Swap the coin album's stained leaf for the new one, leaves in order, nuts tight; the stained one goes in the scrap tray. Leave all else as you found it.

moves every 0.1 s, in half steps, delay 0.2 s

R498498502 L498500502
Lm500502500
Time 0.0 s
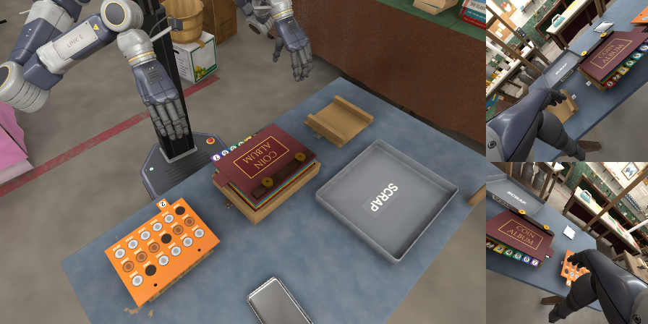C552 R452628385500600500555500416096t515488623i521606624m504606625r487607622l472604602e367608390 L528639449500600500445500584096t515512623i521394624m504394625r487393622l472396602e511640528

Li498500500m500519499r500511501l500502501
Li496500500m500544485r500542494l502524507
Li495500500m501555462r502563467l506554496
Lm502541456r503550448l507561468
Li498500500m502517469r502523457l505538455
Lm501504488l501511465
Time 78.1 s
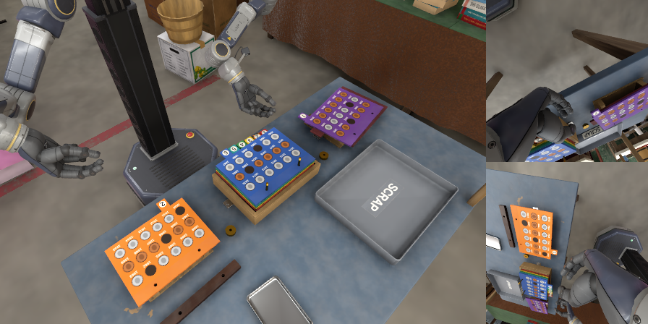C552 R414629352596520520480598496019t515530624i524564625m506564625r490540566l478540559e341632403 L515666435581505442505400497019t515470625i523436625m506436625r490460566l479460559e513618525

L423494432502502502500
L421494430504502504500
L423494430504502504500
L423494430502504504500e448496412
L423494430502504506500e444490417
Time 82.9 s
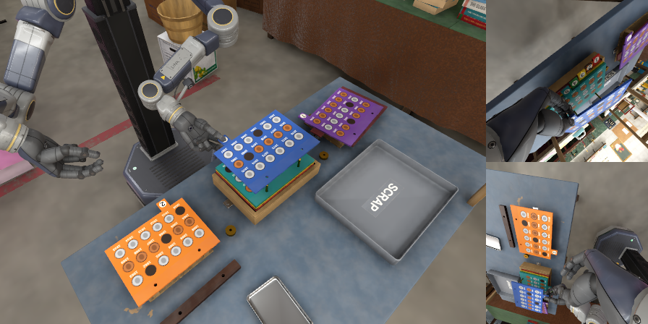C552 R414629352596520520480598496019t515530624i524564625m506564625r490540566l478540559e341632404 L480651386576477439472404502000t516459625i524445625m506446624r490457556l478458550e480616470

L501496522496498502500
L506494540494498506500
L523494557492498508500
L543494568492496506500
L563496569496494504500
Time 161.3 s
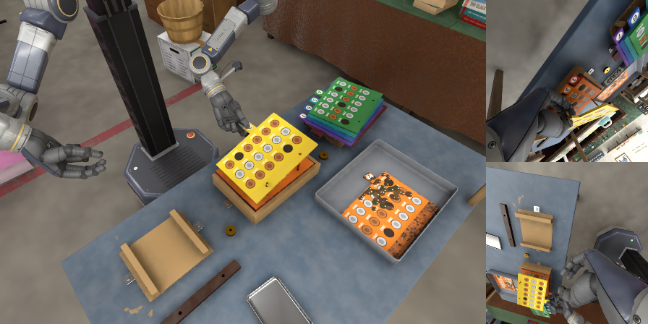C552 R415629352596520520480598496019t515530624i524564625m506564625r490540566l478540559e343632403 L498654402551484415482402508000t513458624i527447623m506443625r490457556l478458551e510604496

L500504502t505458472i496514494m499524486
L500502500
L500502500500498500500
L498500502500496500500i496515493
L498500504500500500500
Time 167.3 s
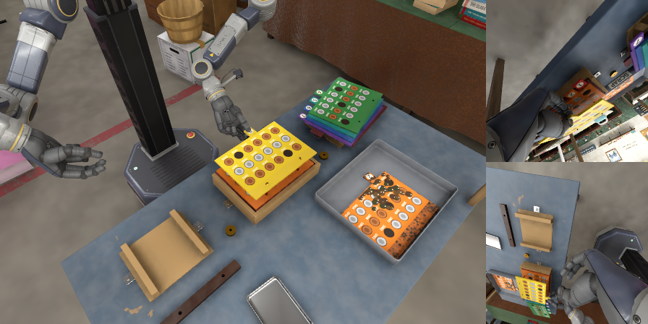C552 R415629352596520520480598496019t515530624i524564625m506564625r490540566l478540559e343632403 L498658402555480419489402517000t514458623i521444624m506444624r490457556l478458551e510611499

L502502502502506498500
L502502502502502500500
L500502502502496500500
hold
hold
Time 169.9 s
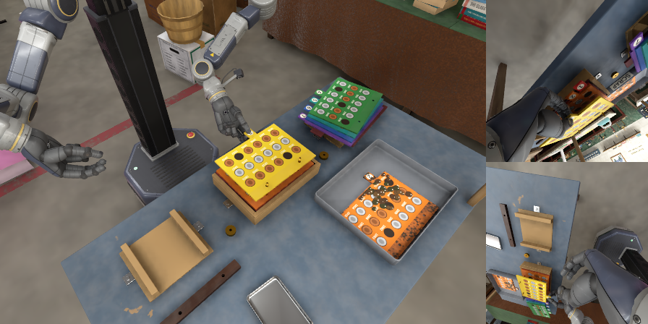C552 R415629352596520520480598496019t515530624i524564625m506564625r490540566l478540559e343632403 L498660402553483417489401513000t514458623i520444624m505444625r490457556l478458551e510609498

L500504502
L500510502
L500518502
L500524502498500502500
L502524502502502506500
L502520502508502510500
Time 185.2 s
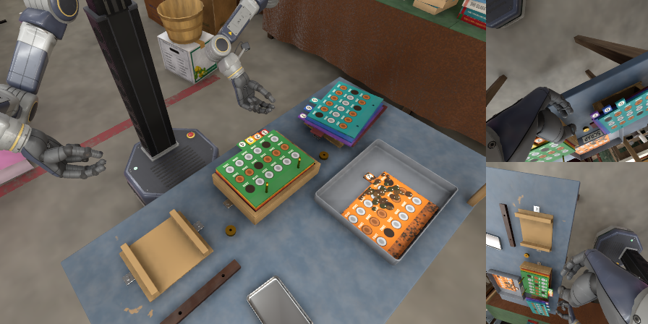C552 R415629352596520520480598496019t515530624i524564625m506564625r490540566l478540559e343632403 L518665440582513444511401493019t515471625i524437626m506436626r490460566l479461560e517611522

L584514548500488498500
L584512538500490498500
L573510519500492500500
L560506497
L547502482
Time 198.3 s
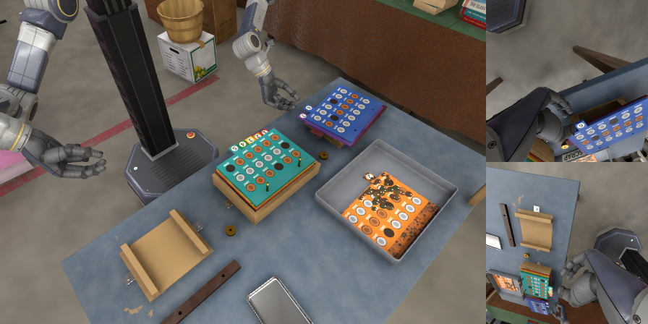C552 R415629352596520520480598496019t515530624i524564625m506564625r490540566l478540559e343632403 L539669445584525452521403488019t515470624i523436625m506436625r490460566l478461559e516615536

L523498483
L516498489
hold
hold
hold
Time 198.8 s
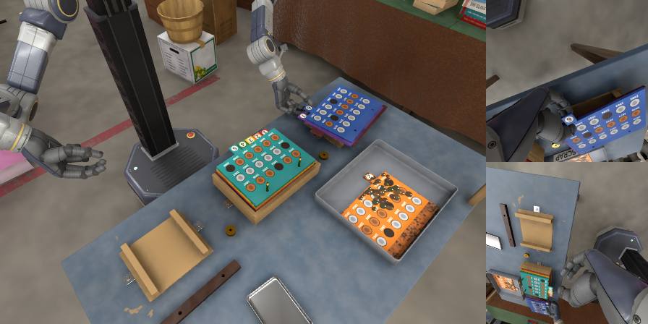C552 R415629352596520520480598496019t515530624i524564625m506564625r490540566l478540559e343632403 L548670440584526452522403487019t515470624i523436625m506436625r490460566l478461559e517614531

L500500502
hold
L500498502498500498500t500495500i501504500m500504500
L498498502496500492500
L496498504493500484500t500495500i500504500m500505500
L496498504489500480500t500495500i500505500m500505500
L496496504489500480500t500495500m500499500
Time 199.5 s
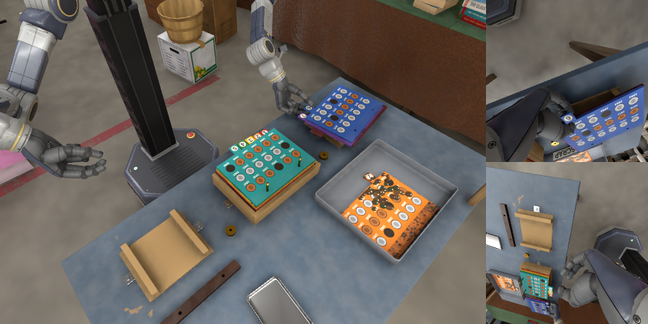C552 R415629352596520520480598496019t515530624i524564625m506564625r490540566l478540559e343632403 L548670440585521452518402489012t515466624i524439625m506439625r490460566l478461559e516614532

L496496504491500482500t500495500i500505500m500498500
L498496504497500488500t500495500i500501500
L498494502502500492500t500498500i499501500m500501500
L498492502504500490500t502482492i498510496m499510496r500500499l501500499e503492488
L500488502501500482500t505467481i496520491m499518491r500500497l501500497
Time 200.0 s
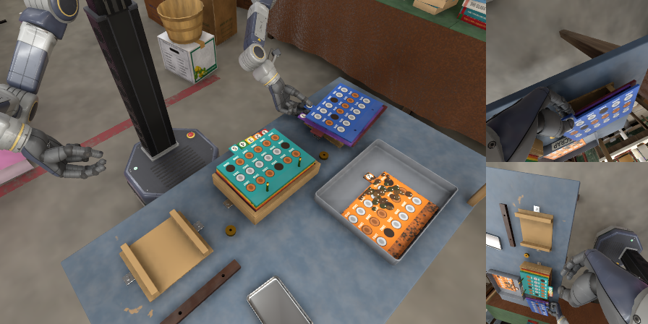C552 R415629352596520520480598496019t515530624i524564625m506564625r490540566l478540559e343632403 L547668440587505451503400496004t515460625i524442626m506439626r490460566l478461559e515618533

L500484502499500472500t507457470i494527486m499522487
L498480500496498468500t507458471m499520488r500500497l501500497
L498466500497498472500t506457470r500500497l501500498
L498450502497500482500m499519490l500500498
L500446502r500500497l500500498
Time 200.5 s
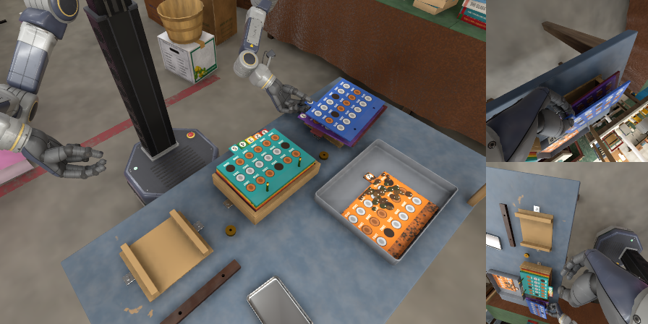C552 R415629352596520520480598496019t515530624i524564625m506564625r490540566l478540559e343632403 L547664440586486452482402496000t516458624i525444625m505444623r490460562l479461556e515619530

L500452504
L500466502500500498500i494526486r500499497l500499498
hold
hold
Lr500499498l500499499
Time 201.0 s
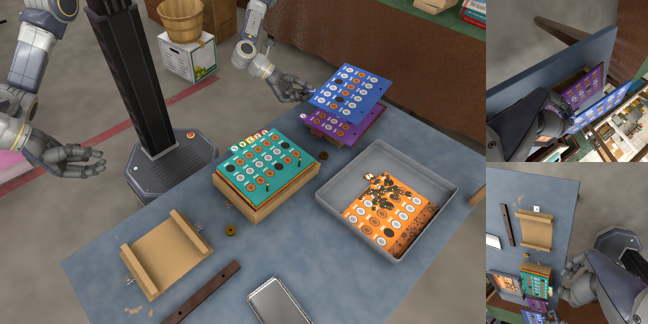C552 R415629352596520520480598496019t515530624i524564625m506564625r490540566l478540559e343632403 L547652440585482451477403496000t516458624i524443625m507444624r490460558l479460553e516615531

hold
hold
L484496491r499498499l500499499
L463496474500502498500
L440496455498504498500
L425496441498504500500
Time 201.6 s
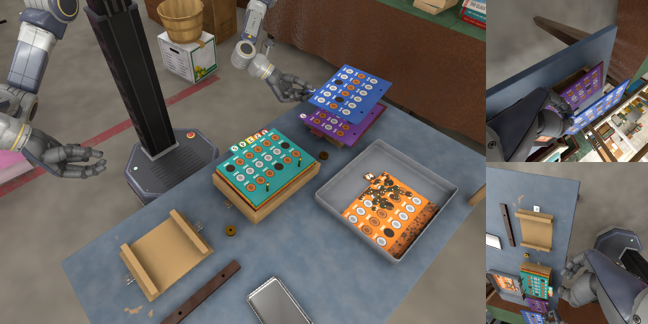C552 R415629352596520520480598496019t515530624i524564625m506564625r490540566l478540559e343632403 L546652439585482451477403496000t516458624i523443625m507444624r490458556l478459551e516615529

L417496436498504500500
L415494434498506500500
L415494436498506500500
L415496436498506500500t505457471m498519489e464504416
L415496436498506500500
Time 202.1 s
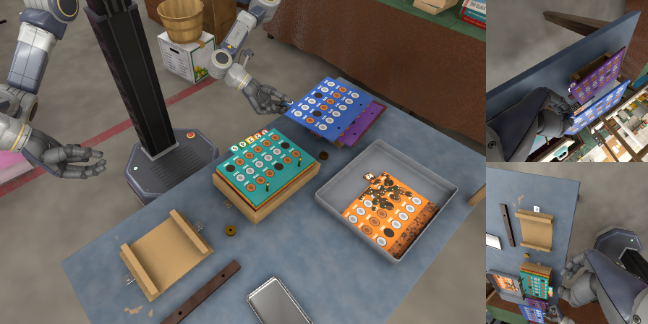C552 R415629352596520520480598496019t515530624i524564625m506564625r490540566l478540559e343632403 L526651423583482448478402498000t516458624i523443625m507444624r490457556l478458551e512619511

L417494436498506498500
L417496438498506500500
L417494438498506500500
L417494436498506500500
L419494438498506500500
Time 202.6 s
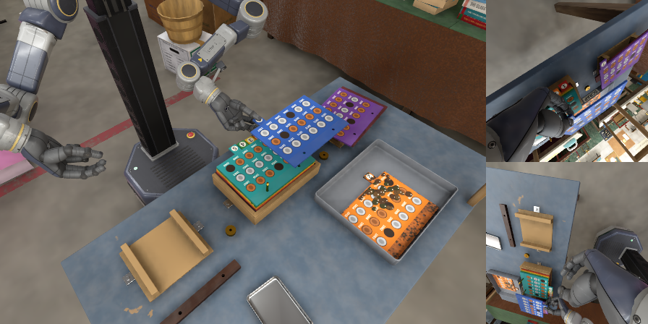C552 R415629352596520520480598496019t515530624i524564625m506564625r490540566l478540559e343632403 L503651404581482444479402501000t515458624i523443625m505445624r490457556l478458551e500621489

L429498447
L446504460500504500500
L471508479
L492508496
hold
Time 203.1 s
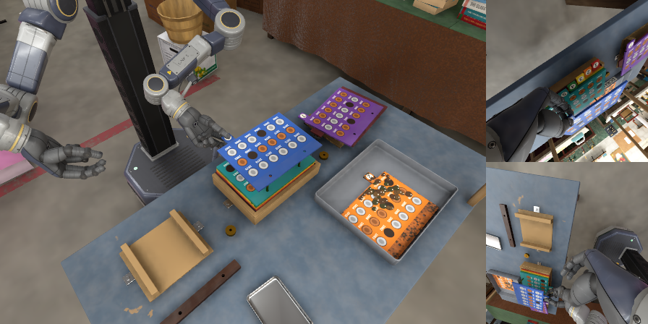C552 R415629352596520520480598496019t515530624i524564625m506564625r490540566l478540559e343632403 L482651388579483441480402502000t515458624i523443625m505445624r490457556l478458551e483620473

L500500504
L500498502
hold
L500500502498500498500
L500506504496498498500
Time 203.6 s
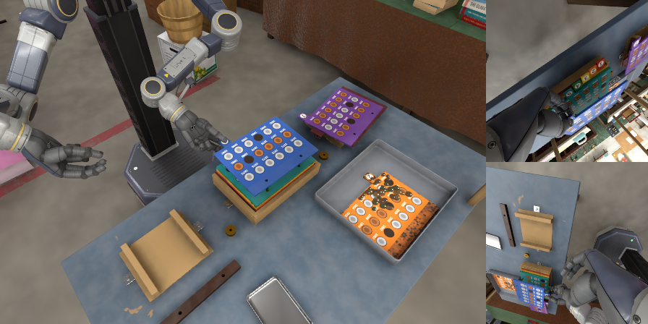C552 R415629352596520520480598496019t515530624i524564625m506564625r490540566l478540559e343632403 L481652387578483440480402502000t515458624i523443625m505445624r490457556l478458551e481621472

L500512504496494498500
L500510504t505457471i495527486m500518490
L500506502e496496494
L502504502500500498500
L502502504
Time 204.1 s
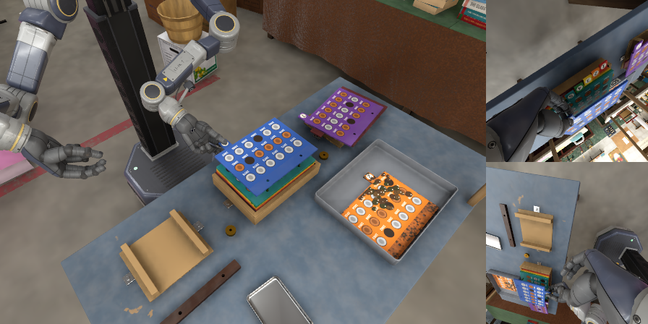C552 R415629352596520520480598496019t515530624i524564625m506564625r490540566l478540559e343632403 L481655387580482443480402503000t515458624i523443625m505444624r490457556l478458551e480622472

L500502504i494525487
L502502502
L500502502500498500500
L498502504500496500500
L496502504500498500500
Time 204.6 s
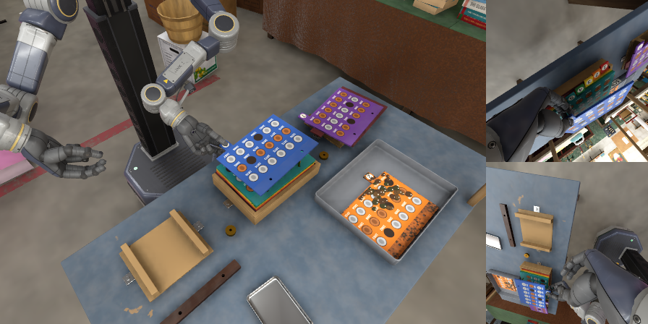C552 R415629352596520520480598496019t515530624i524564625m506564625r490540566l478540559e343632403 L482656387580481443479402503000t515458624i524444625m506444624r490457556l478458551e480622471

L498500504500504500500
L500500504500506500500
L504502504500506502500
L504502502500502502500
L504504500500496502500
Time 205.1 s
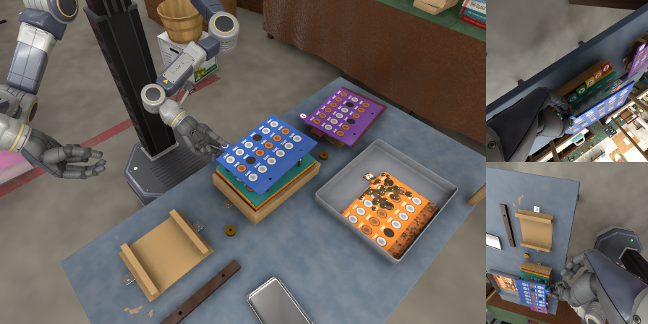C552 R415629352596520520480598496019t515530624i524564625m506564625r490540566l478540559e343632403 L481657387580482442480402503000t515458624i524444625m507444624r490457556l478458551e480622472

L498504500500494504500
L496502504500494504500
L496502506500500502500
L496502506500504502500
L500502506500506502500
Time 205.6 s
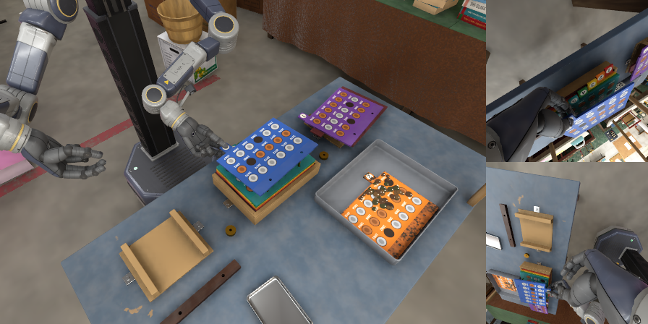C552 R415629352596520520480598496019t515530624i524564625m506564625r490540566l478540559e343632403 L482658387582485444484401502000t515457623i524444625m507444624r490457556l478458551e479622471

L502502504500506502500
L502502502500502502500
L500502500500498500500
L500502502500496500500
hold
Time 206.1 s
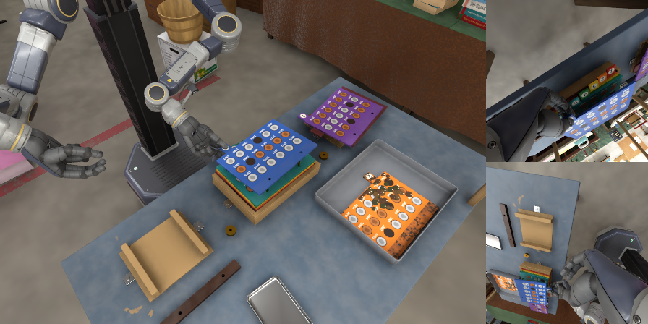C552 R415629352596520520480598496019t515530624i524564625m506564625r490540566l478540559e343632403 L482660387580487441486401503000t515457623i524444625m507444624r490457556l478458551e481623473

hold
hold
L500496502500500496500
L500496502500500494500
L500492502500500492500
L500488502500500490500
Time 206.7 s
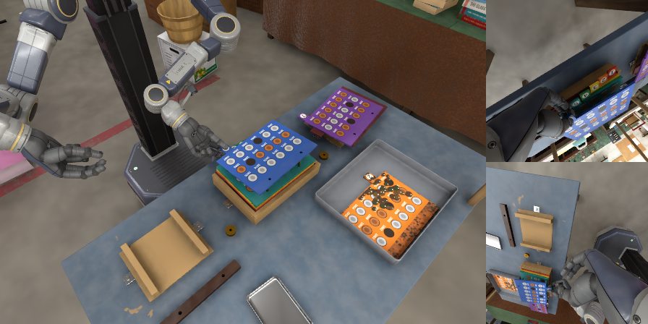C552 R415629352596520520480598496019t515530624i524564625m506564625r490540566l478540559e343632403 L482660387581486443485401503000t515457623i524443625m507444624r490457556l478458551e480623472

L500484502500500492500
L500480504
L500478504500500498500
L500478502
L500480502
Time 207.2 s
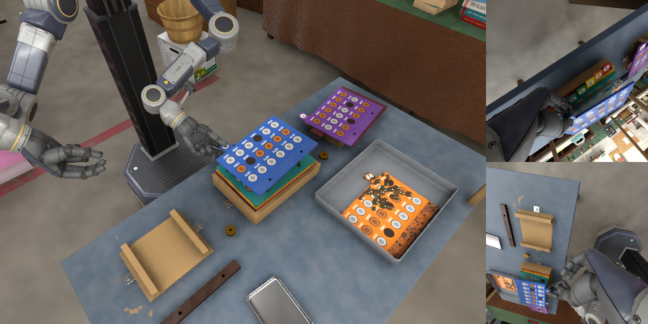C552 R415629352596520520480598496019t515530624i524564625m506564625r490540566l478540559e343632403 L481657387580482443480402503000t515458623i524444625m507444624r490457556l478458551e480622472

L502486502
hold
L500496504
hold
hold
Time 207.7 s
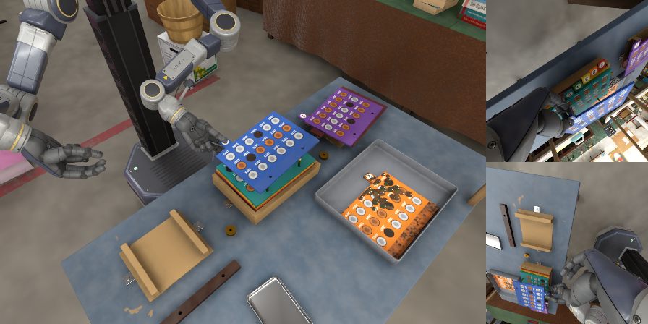C552 R415629352596520520480598496019t515530624i524564625m506564625r490540566l478540559e343632403 L482653387580482443480402503000t515458623i524444625m507444624r490457556l478458551e480621471

L500498502498500500500
L500498504496502502500
L500498504496504504500
L500498504496504506500
L500498504496504506500
L500498504496504504500
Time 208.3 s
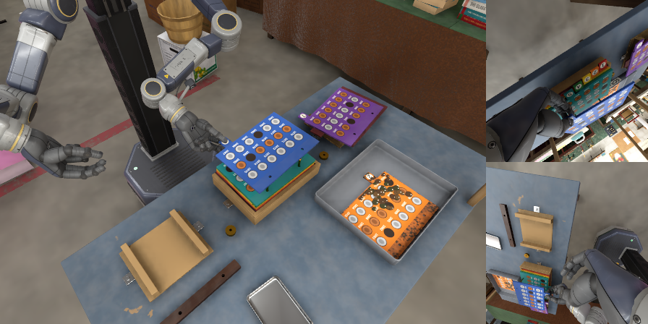C552 R415629352596520520480598496019t515530624i524564625m506564625r490540566l478540559e343632403 L482653387579483442482402505000t515458623i524444625m507444624r490457556l478458551e482621472

L500498502
hold
hold
Lt505458472i494526486
hold
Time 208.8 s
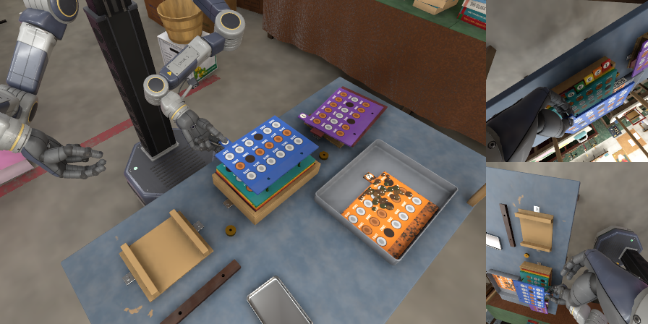C552 R415629352596520520480598496019t515530624i524564625m506564625r490540566l478540559e343632403 L482653387579485440486401507000t515458623i524444625m507444624r490457556l478458551e484621474

L500502504
L500506504500502500500
L500508504
L500506504
L500504502
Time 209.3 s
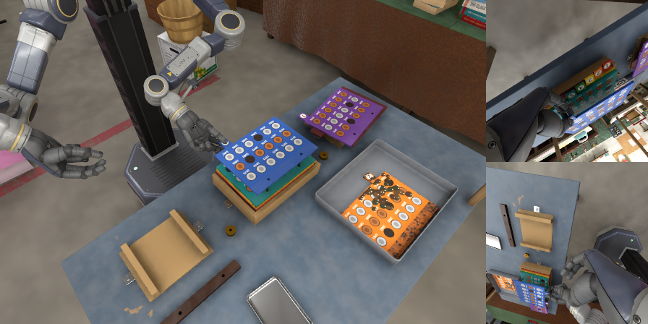C552 R415629352596520520480598496019t515530624i524564625m506564625r490540566l478540559e343632403 L481654387578485440487401507000t515458623i524444625m507444624r490457556l478458551e484622474

L500504502
hold
L502502502
L502502502500498500500
L498502504500496500500
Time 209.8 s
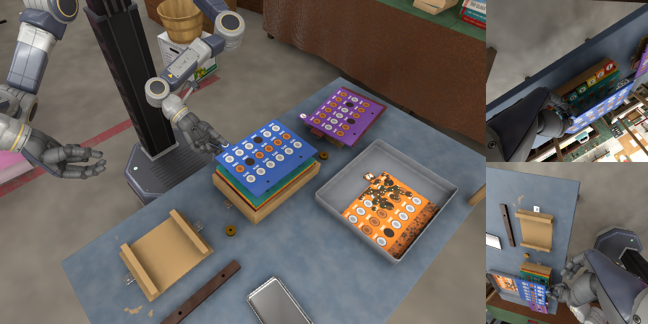C552 R415629352596520520480598496019t515530624i524564625m506564625r490540566l478540559e343632403 L481656387578485439487401507000t515458624i524444625m507444624r490457556l478458551e483622474

L498500504498498500500
L498500504498504500500
L500500504500508500500
L502502504500506500500
L504502502500500502500
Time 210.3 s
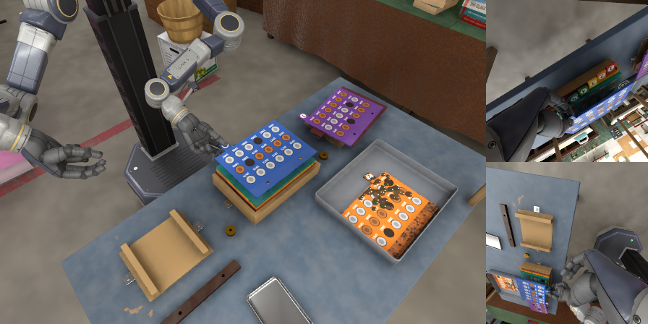C552 R415629352596520520480598496019t515530624i524564625m506564625r490540566l478540559e343632403 L481657387579486440488401507000t515458623i524444625m507444624r490457556l478458551e483623474

L502502500500496502500
L500502500500494502500
L498502504500494502500
L496502506498500504500
L496502506498506504500
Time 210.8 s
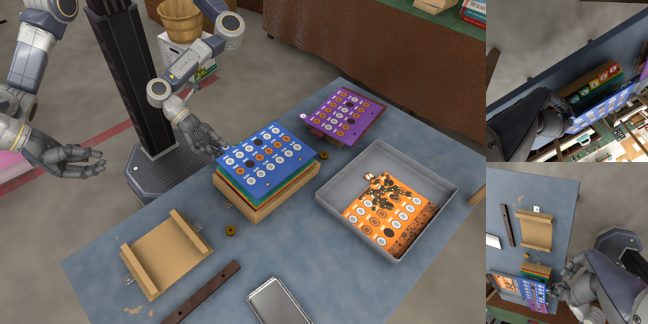C552 R415629352596520520480598496019t515530624i524564625m506564625r490540566l478540559e343632403 L482658387579488440490401506000t515458623i524444625m507444624r490457556l478458551e483623475

L500500506500506502500
L502500504500506500500
L500502502500502500500
L500502502500496500500
hold
